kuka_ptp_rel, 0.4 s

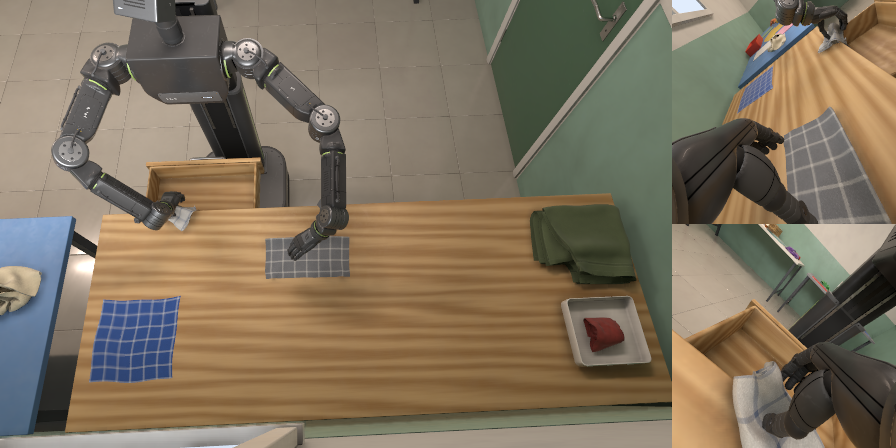R joints 84 23 -124 84 125 -78 -133, 383 -126 796, -8 0 -100, -100 1 8, 37, tips 11 12 104, 18 62 105, 3 62 105, -11 62 102, -23 64 92. L joints 72 51 -80 54 120 -68 -78, 588 352 888, 0 0 -100, -34 94 0, 81, tips 12 10 103, 18 -89 104, 3 -90 105, -11 -91 102, -23 -85 87. Torso joints 725. Base. Camera 1063 432 2217, -38 2 -92, 5 100 0

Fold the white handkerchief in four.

R: PTP_REL {A1 0.67, A2 -0.60, A3 -1.60, A4 0.00, A5 2.31, A6 0.10, A7 -0.96}
R: GRIP(50.0)
R: SET_thumb({thumb_x 1.3, thumb_y -3.5, thumb_z -0.1})
R: SET_index({index_x 0.0, index_y 5.0, index_z 0.0})
R: SET_middle({middle_x 0.0, middle_y 5.0, middle_z 0.1})
R: SET_ring({ring_x 0.0, ring_y 5.0, ring_z 0.0})
R: SET_little({little_x -0.1, little_y 6.0, little_z 0.1})
L: PTP_REL {A1 -0.05, A2 0.00, A3 0.00, A4 0.01, A5 0.00, A6 0.05, A7 -0.02}
